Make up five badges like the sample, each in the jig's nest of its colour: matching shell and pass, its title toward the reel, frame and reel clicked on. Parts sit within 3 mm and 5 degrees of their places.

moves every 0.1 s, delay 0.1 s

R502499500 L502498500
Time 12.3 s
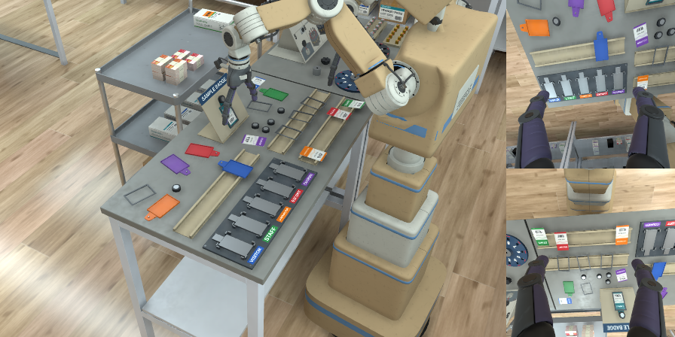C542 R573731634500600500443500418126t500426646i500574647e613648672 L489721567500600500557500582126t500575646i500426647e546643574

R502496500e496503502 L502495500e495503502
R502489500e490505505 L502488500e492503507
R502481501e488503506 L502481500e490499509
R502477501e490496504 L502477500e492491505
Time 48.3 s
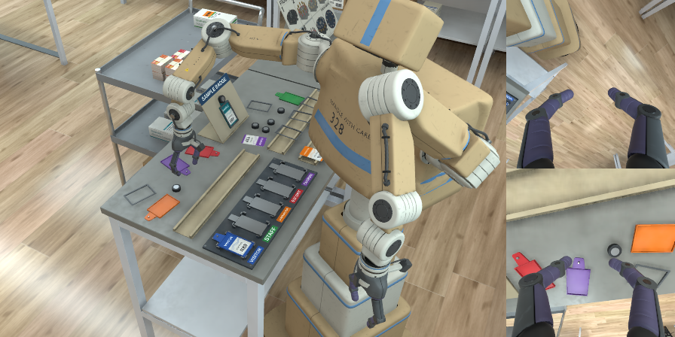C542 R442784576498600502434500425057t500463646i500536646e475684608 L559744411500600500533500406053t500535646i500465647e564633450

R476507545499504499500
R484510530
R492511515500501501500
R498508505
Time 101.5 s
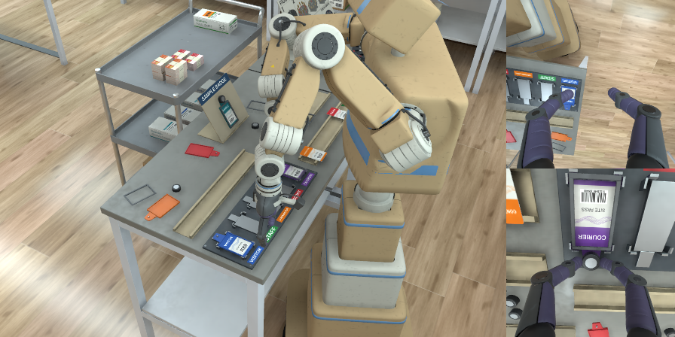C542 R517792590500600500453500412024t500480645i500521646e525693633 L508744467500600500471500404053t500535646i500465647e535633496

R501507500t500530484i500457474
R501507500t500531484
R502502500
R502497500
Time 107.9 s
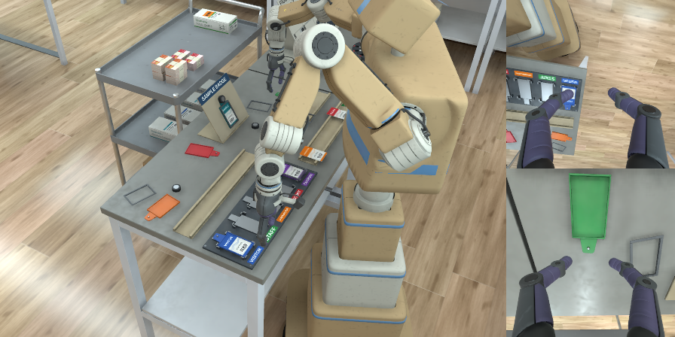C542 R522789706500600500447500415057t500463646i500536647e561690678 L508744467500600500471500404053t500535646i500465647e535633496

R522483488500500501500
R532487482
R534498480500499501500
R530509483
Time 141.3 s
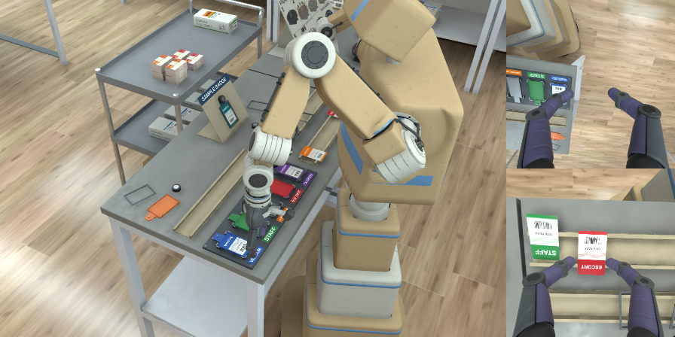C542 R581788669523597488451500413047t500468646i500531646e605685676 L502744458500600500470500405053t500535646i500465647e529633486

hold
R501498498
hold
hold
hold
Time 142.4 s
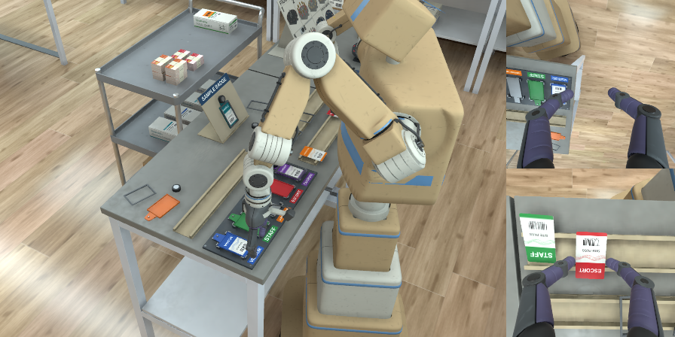C542 R581791668523597487451500413047t500468646i500531646e603685676 L502744458500600500470500405053t500535646i500465647e529633486

R502506498
hold
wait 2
Rt500504500i500491500
R501499499
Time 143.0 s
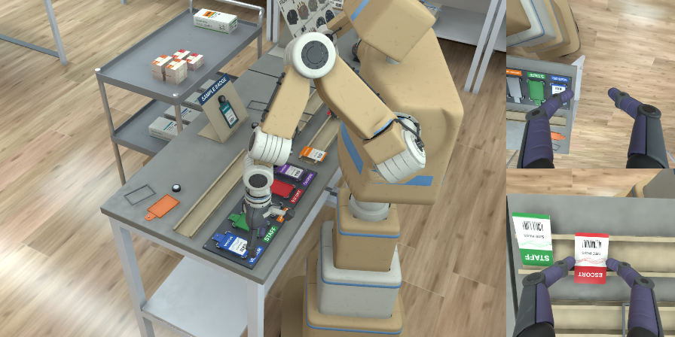C542 R582794668523597488451500413047t500468646i500531646e601685676 L502744458500600500470500405053t500535646i500465647e529633486

Rt500504500i500496500
Rt500504500i500496500
Rt500504500
Rt500501500i500499500
Rt500503499i500496499
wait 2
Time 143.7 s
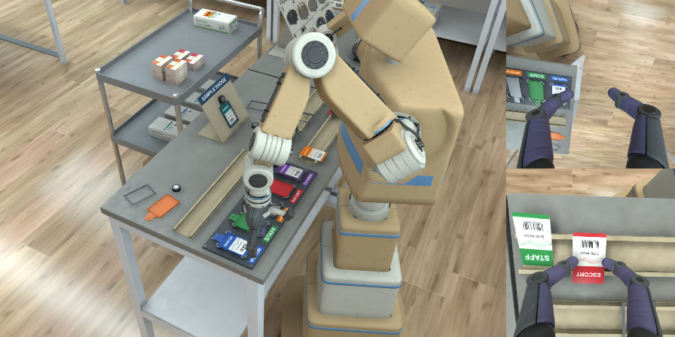C542 R582794668523597487451500413035t500473646i500525646e602685676 L502744458500600500470500405053t500535646i500465647e529633486

hold
R501495499
R501490499
R501485498
R501484498
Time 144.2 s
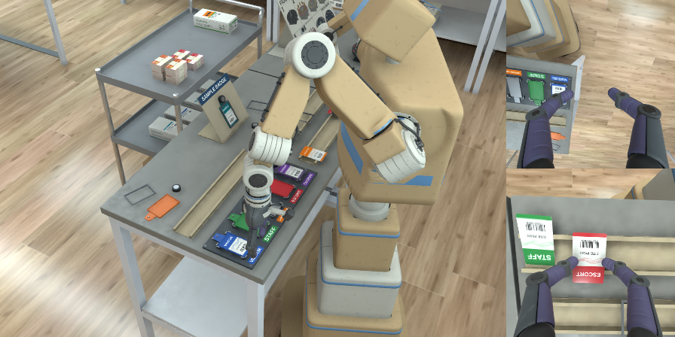C542 R582792668523597488451500413035t500473646i500525646e603685676 L502744458500600500470500405053t500535646i500465647e529633486

R501489499
hold
hold
R501499499
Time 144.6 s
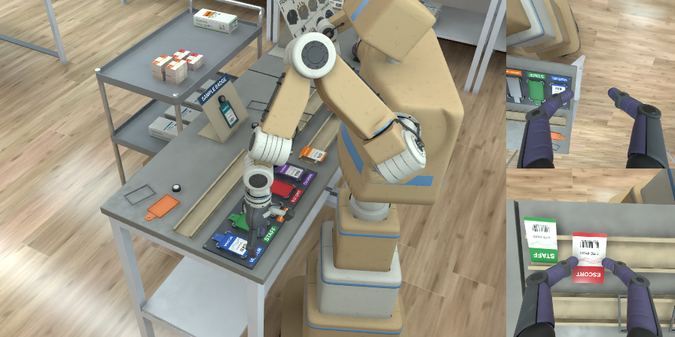C542 R582788668522597488451500413035t500473646i500525646e605684676 L502744458500600500470500405053t500535646i500465647e529633486

hold
hold
R495495491
R487491482
R477488470500500501500
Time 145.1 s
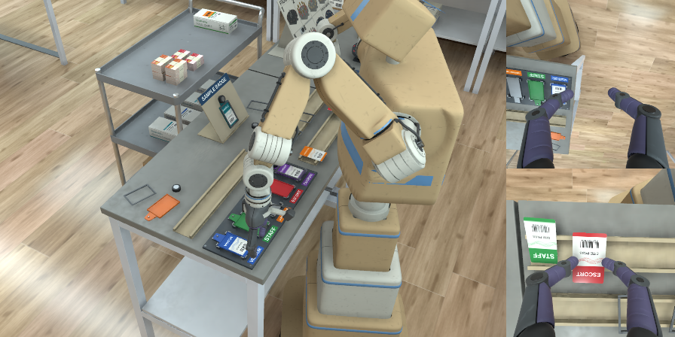C542 R581788667523597488451500413035t500473646i500525646e605684676 L502744458500600500470500405053t500535646i500465647e529633486

R469487461501500502500
R464490454501500502500
R460493450501500502500
R460497448501500502500
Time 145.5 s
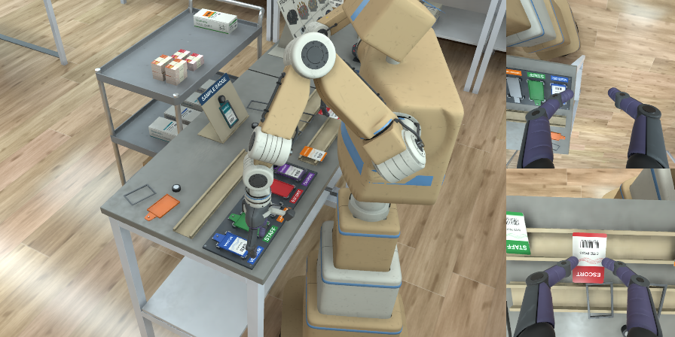C542 R569784652520597489451500413035t500473646i500525646e594685677 L502744458500600500470500405053t500535646i500465647e529633486

R460498447500500503500
R462498447500500503500e435506485
R462498445e430505476
R464498443501500502500e431505469
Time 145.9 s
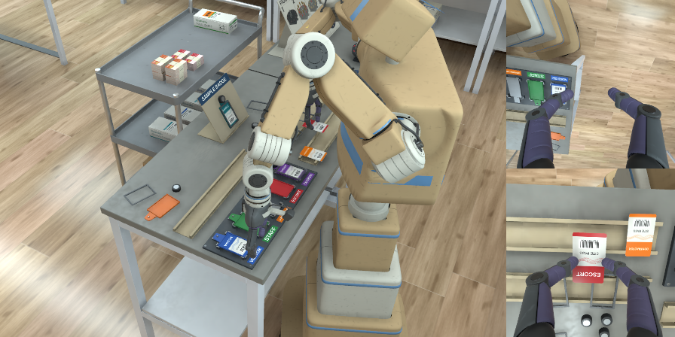C542 R553783631517598491452500412035t500473646i500525646e568688674 L502744458500600500470500405053t500535646i500465647e529633486

R466498442501501503500e436507461
R470499441501500503500e442506456
R471499440501500503500
R473498439501500503500
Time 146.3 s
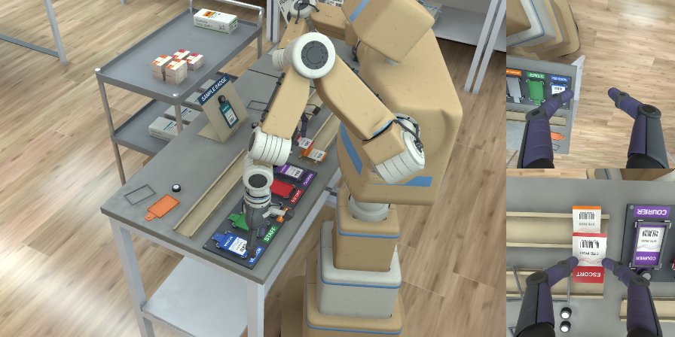C542 R538783607514599492452500412035t500473646i500525646e541691658 L502744458500600500470500405053t500535646i500465647e529633486

R474498439
R475499438501500503500
R475501439501500503500
R478504444501500503500
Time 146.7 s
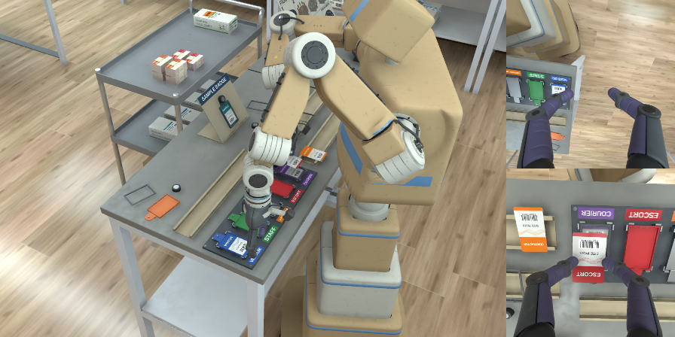C542 R527783582511599494452501413035t500473646i500525646e524693634 L502744458500600500470500405053t500535646i500465647e529633487

R481507452e488504450
R487511468500500502500
R493513485
R498509496
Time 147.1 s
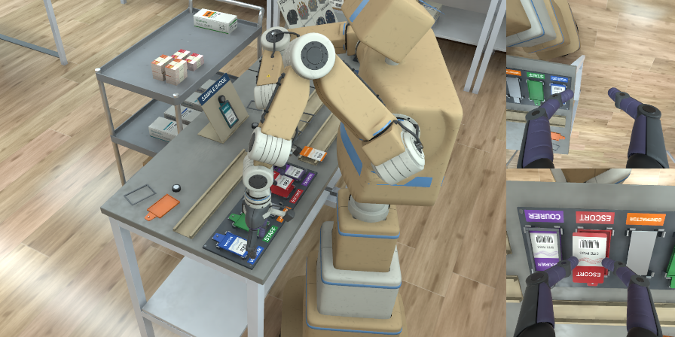C542 R519787562509599496451501413035t500473646i500525646e519695613 L502744458500600500470500405053t500535646i500465647e529633487

hold
R501499501
R501499501500500501500
hold
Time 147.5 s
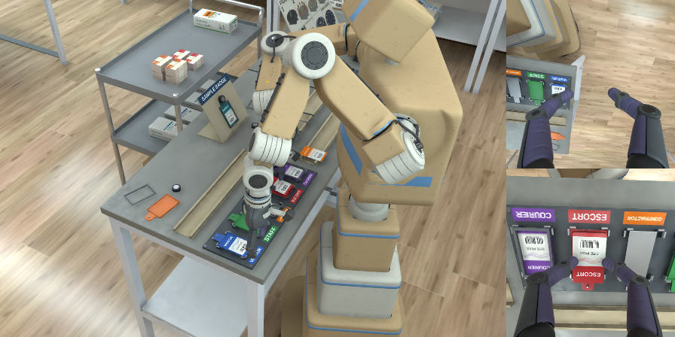C542 R518789561509600495451500413035t500473646i500525646e519697611 L502744458500600500470500405053t500535646i500465647e529633486

hold
hold
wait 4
R502499502
hold
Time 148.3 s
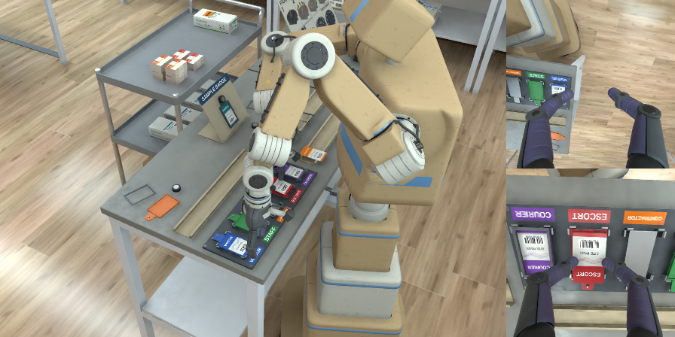C542 R518789561508600496451500413035t500473646i500525646e519697611 L502744458500600500470500405053t500535646i500465647e529633486

hold
hold
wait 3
R501501500500499501500
R501503500
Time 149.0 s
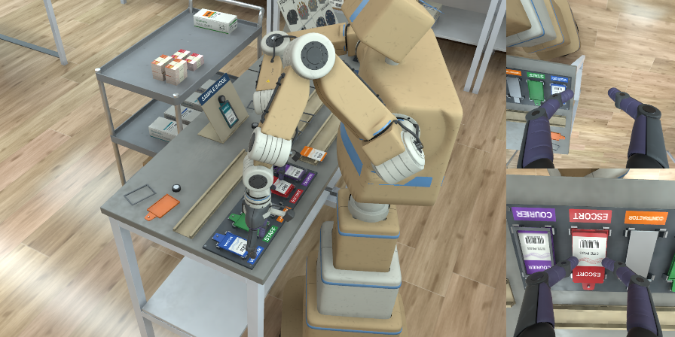C542 R518789561508600496452500413035t500473646i500525646e519697612 L502744458500600500470500405053t500535646i500465647e529633486

R502503500500499501500
R503503500
R503501499
R503500499
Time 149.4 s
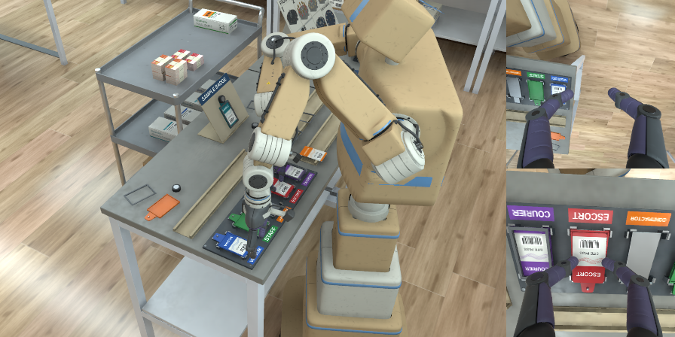C542 R519791561507600496453499412035t500473646i500525646e519698611 L502744458500600500470500405053t500535646i500465647e529633486

hold
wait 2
Rt500502499i500497499
Rt500499500i500501500
Rt500495500i500506500
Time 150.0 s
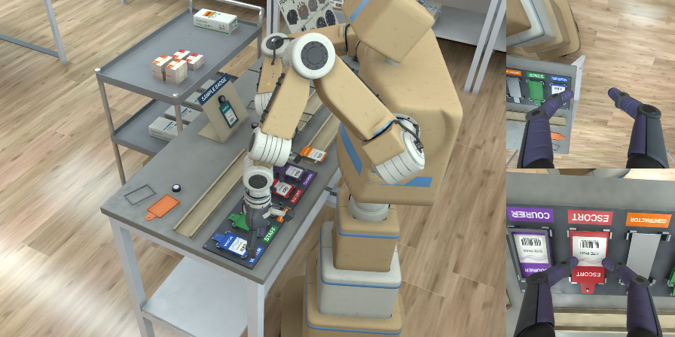C542 R519791561507600496453499412035t500473646i500525646e519698611 L502744458500600500470500405053t500535646i500465647e529633486

Rt500494500i500508500
hold
hold
hold
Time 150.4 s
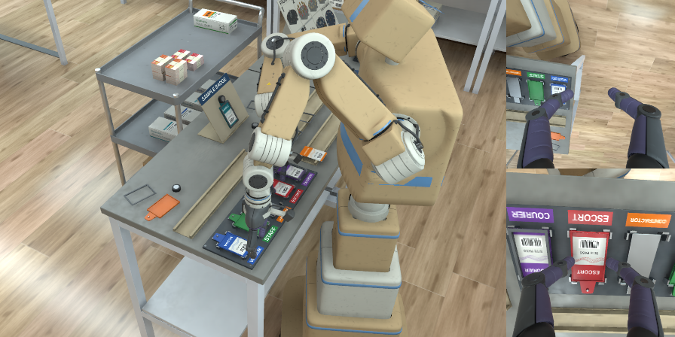C542 R519791561507600496453499412049t500467646i500532646e519698611 L502744458500600500470500405053t500535646i500465647e529633486

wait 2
R502498501
R502497501
R501496500
R501493500
R501489500
